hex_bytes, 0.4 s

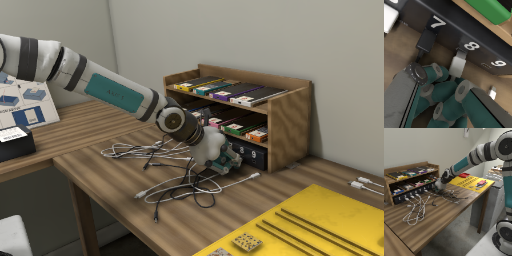R 74 449 923, 60 72 35, 33 18 -93, 11, tips 0 -13 147, -21 7 90, 8 11 147, 14 2 115, 9 -8 116. Base. Camera 459, -2 34 94, 100 7 0

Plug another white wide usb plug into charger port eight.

800800800800800800FFF8008777C68008008007FA7E3805800800800800800800800800800
